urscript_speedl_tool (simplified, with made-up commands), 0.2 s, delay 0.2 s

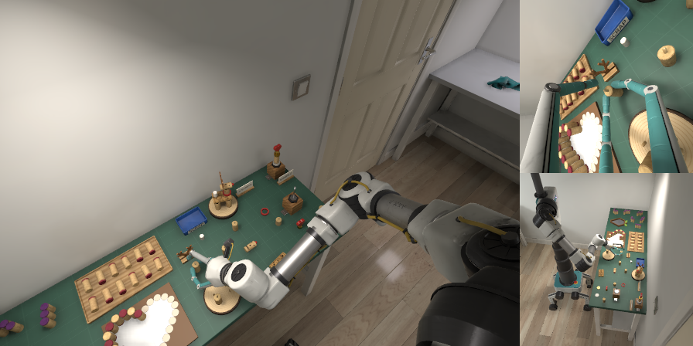R -212 877 362, -63 66 41, 55 75 -36, 28, tips 0 -25 200, 15 9 200, -15 9 200. Base. Camera 940, 0 76 65, 100 0 0

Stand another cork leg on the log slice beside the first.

speedl(in_tool([-0.042, 0.061, -0.177, -0.01, 0.31, 0.25]), a=5)
rq_move(237)
set_thumb([0.000, 0.000, 0.000])
set_index([0.000, 0.000, 0.000])
set_middle([0.000, 0.000, 0.000])
set_base([0.000, 0.000, 0.00])
